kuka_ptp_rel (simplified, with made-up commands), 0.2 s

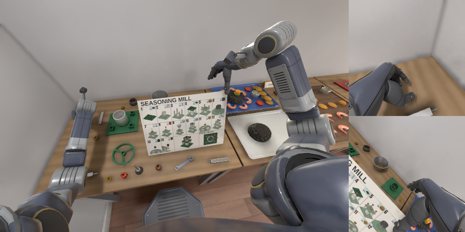R joints 58 77 -49 100 69 -96 15, 503 -278 301, 0 0 -100, 97 25 0, 96, tips 15 -12 123, 21 106 124, 4 106 125, -13 107 122, -28 104 102. L joints 35 44 -39 62 -13 -73 106, 648 444 54, 52 2 -85, 4 -100 0, 15, tips 15 -26 124, 16 -68 126, 6 -44 74, -10 -40 66, -21 -39 60. Torso joints 628. Base. Camera 108 -13 622, 61 -10 -79, -17 -99 0

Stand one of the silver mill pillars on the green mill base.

L: PTP_REL {A1 -0.32, A2 0.14, A3 0.01, A4 -0.22, A5 -0.05, A6 -0.08, A7 0.23}
L: GRIP(15.1)
